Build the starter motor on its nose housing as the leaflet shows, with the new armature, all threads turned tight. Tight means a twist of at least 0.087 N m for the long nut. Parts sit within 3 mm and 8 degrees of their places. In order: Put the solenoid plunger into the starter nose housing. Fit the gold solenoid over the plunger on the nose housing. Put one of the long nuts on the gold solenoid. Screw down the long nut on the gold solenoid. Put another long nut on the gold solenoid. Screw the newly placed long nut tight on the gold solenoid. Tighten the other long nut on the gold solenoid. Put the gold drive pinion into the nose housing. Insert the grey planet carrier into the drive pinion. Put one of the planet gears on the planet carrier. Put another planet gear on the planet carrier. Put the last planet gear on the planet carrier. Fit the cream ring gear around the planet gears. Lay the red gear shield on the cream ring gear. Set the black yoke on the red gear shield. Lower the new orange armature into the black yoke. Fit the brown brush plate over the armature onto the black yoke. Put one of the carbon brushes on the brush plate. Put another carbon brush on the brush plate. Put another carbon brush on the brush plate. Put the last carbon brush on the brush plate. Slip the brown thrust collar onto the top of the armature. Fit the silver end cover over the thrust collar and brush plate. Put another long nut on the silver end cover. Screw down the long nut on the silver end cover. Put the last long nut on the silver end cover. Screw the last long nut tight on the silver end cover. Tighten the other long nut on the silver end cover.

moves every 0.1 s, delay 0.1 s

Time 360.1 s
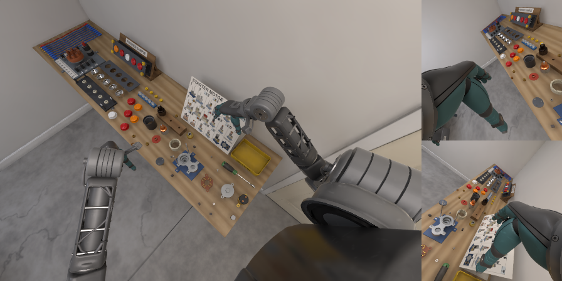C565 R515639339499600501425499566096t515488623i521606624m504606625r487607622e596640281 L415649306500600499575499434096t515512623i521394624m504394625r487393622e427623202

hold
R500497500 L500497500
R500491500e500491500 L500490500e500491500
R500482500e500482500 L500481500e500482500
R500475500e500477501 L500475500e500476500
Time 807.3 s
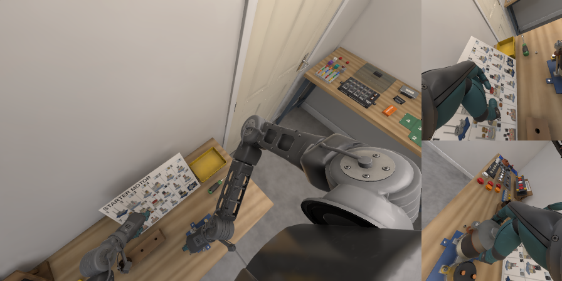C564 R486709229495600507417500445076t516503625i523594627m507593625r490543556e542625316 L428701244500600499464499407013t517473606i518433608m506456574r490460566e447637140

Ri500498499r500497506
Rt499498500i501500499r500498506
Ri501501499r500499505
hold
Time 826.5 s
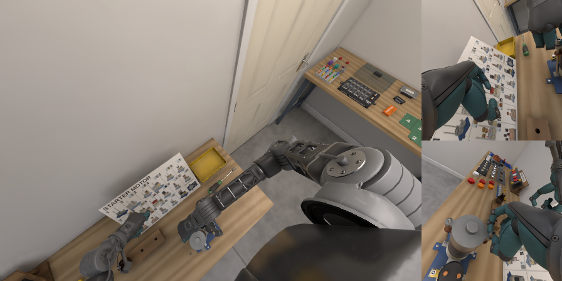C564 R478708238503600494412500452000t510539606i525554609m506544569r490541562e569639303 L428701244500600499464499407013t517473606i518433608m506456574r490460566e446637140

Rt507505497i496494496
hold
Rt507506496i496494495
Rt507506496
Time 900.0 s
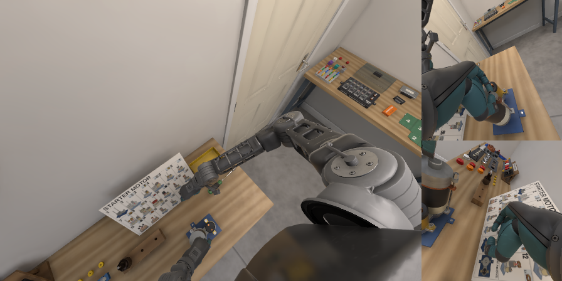C564 R476714276500600499412499452005t517532607i518562608m506543574r490540566e570626320 L492709220506600496441500419000t517464606i519444609m507455569r490458562e482634120

hold
Lt499492496
Lt499491496i502509495
Li502509496
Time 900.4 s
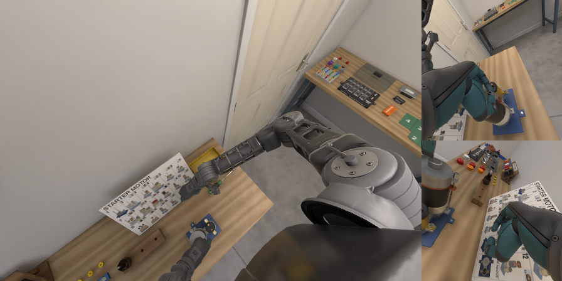C564 R476714276500600499412499452005t517532607i518562608m506543574r490540566e570626320 L492709220506600496441500419000t515464606i520444609m507455569r490458562e482634120

Lt500490496
Lt500490496i500510495
Lt497498500i503503499
Lt496501500i504500499
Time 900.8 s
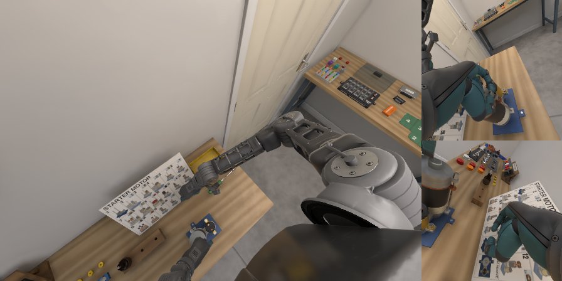C564 R476714276500600499412499452005t517532607i518562608m506543574r490540566e570626320 L492709220506600496441500419000t512462606i524445609m507455569r490458562e482634120

Lt496502500i504498499
Lt498502499i501497499
Lt503503500i497496500
Lt507503500i493496500
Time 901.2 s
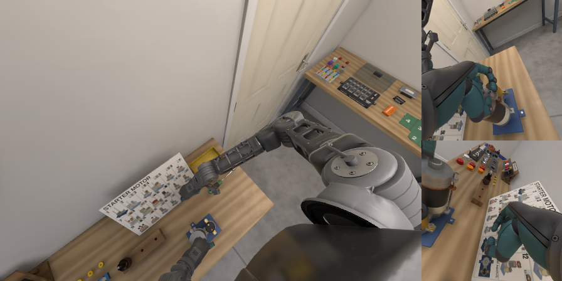C564 R476714276500600499412499452005t517532607i518562608m506543574r490540566e570626320 L492709220506600496441500419001t509465606i526442608m507455569r490458562e482634120

Lt509502500i492497500
Li495500499
Lt503497499i498505499
Lt501493498i500509498
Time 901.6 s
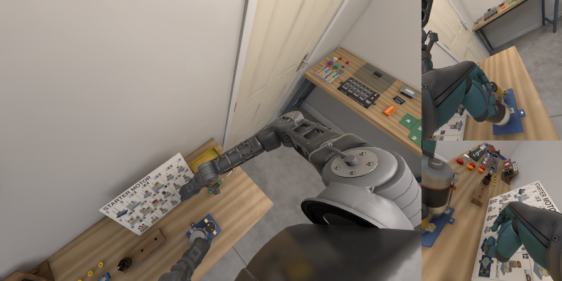C564 R476714276500600499412499452005t517532607i518562608m506543574r490540566e570626320 L492709220506600496441500419003t518466606i519441607m507455569r490458562e482634120

Lt501490497i501510497
Lt499492497
Li502509496
Lt499492496
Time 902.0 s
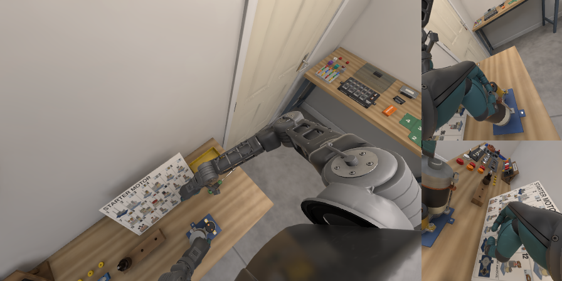C564 R476714276500600499412499452005t517532607i518562608m506543574r490540566e570626320 L492709220506600496441500419000t517465606i518443608m507455569r490458562e482634120

Lt499491496
Li502509496
Lt500491496
Lt500490496i501509496
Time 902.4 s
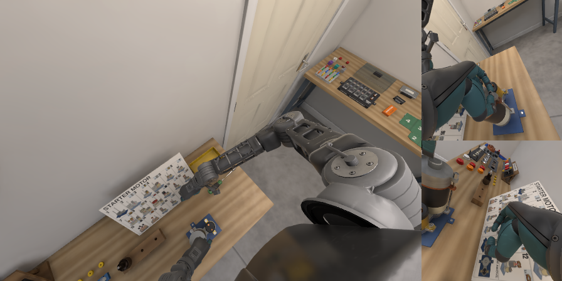C564 R476714276500600499412499452005t517532607i518562608m506543574r490540566e570626320 L492709220506600496441500419000t514464606i522444609m507455569r490458562e482634120

hold
Li500509495
Lt497499500i503502499
Lt495502500i504499499
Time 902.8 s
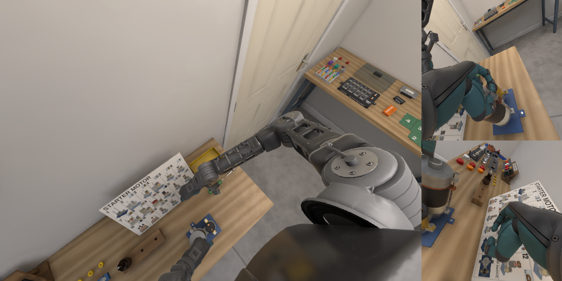C564 R475714276500600499412499452005t517532607i518562608m506543574r490540566e570626320 L492709220506600496441500419000t511462606i526446609m507455569r490458562e482634120

Li502497500
Lt501503500i499496500
Lt506503500i495496500
Lt509502499i492497499
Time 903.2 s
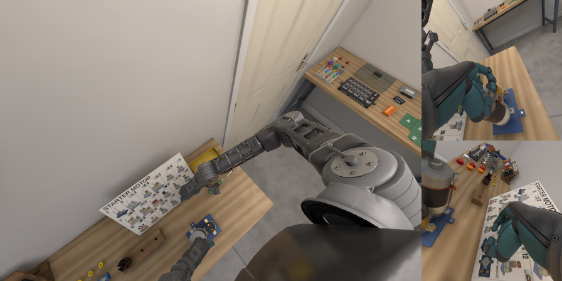C564 R476714276500600499412499452005t517532607i518562608m506543574r490540566e570626320 L492709220506600496441500419002t511465606i525441608m507455569r490458562e482634120

Lt508501499i493499499
Lt505499499i497502499
Lt502495499i500507499
Lt500491498i501510498
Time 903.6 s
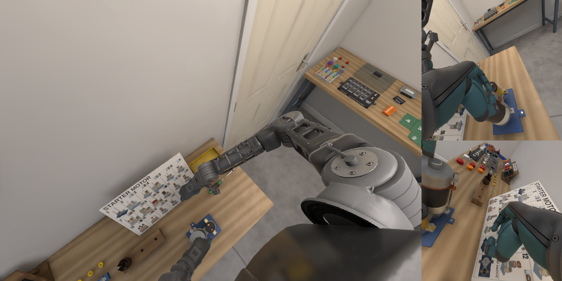C564 R476714276500600499412499452005t517532607i518562608m506543574r490540566e570626320 L492709220506600496441500419002t519466605i519442608m507455569r490458562e482634120

Lt499491497i501509497
Lt499492497
Li502509496
Lt499492497
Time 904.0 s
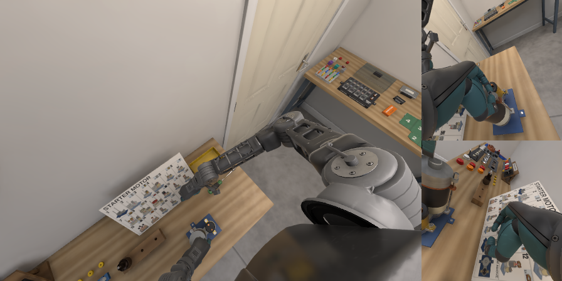C564 R476714276500600499412499452005t517532607i518562608m506543574r490540566e570626320 L492709220506600496441500419000t517464606i519444609m507455569r490458562e482634120

Lt499491496
Lt499491496i502509495
Lt499490496
hold
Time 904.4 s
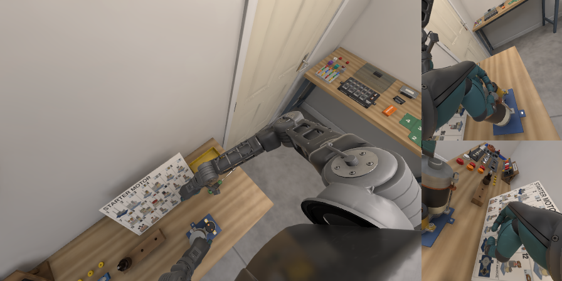C564 R476714276500600499412499452005t517532607i518562608m506543574r490540566e570626320 L492709220506600496441500419000t514463606i522444609m507455569r490458562e482634120

Li499510495
Lt498499499i502502499
Lt496501499i503500499
Lt496502499i503498499
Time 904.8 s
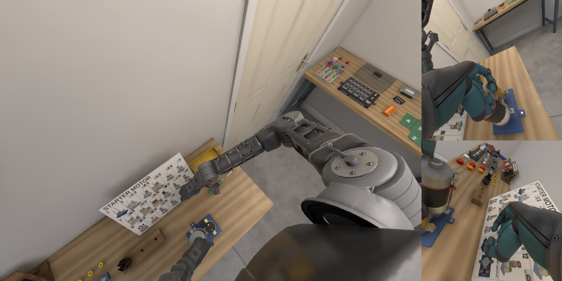C564 R476714276500600499412499452005t517532607i518562608m506543574r490540566e570626320 L492709220506600496441500419000t510463606i526445608m507455569r490458562e482634120

Lt499502500i501497500
Lt504503500i497496500
Lt508503500i493496500
Lt509502500i492497500
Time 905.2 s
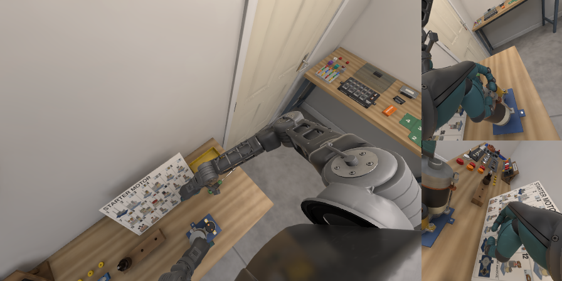C564 R476714276500600499412499452005t517532607i518562608m506543574r490540566e570626320 L492709220506600496441500419003t513466605i524441608m507455569r490458562e482634120

Lt506500500i495500500
Lt502496499i498506499
Lt501492498i501510497
Lt501491497i502510496
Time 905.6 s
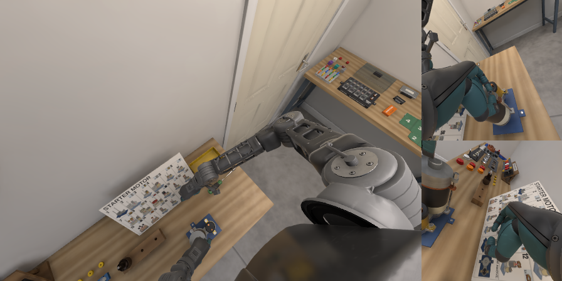C564 R476714276500600499412499452005t517532607i518562608m506543574r490540566e570626320 L492709220506600496441500419001t518465605i518443608m507455569r490458562e482634120

Lt499492497
Li501509496
Lt498492497i501509496
Lt499492497
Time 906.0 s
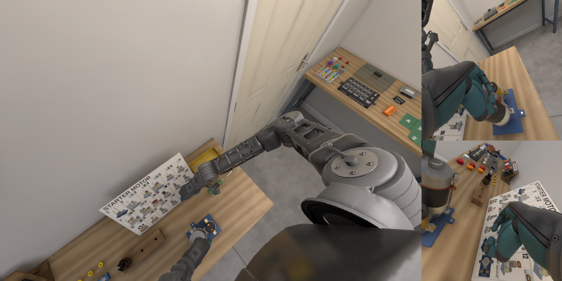C564 R476714276500600499412499452005t517532607i518562608m506543574r490540566e570626320 L492709220506600496441500419000t516464606i519444609m507455569r490458562e482634120

Lt499491496
Lt500490496i502509495
Lt500490496i502509496
hold
